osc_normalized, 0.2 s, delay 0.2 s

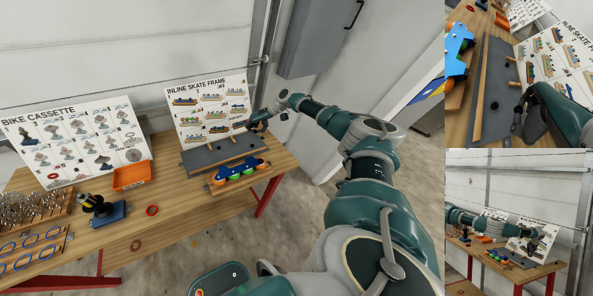R 585 -407 65, 1 0 -100, 54 84 0, 6, tips 18 31 106, 18 61 108, 6 44 64, -10 41 58, -22 41 53. Base. Head -23 48. Camera 126 -36 576, 62 -26 -74, -39 -92 0

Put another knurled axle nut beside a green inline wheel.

[-0.127, 0.107, 0.004, 0.001, 0.006, 0.393, 1.00, 0.000, 0.000, 0.000, 0.000, 0.000, 0.000, 0.000, 0.000, 0.000, 0.000, 0.000, 0.000, 0.000, 0.000, 0.000, 0.000, 0.000, 0.000, 0.000, 0.000]
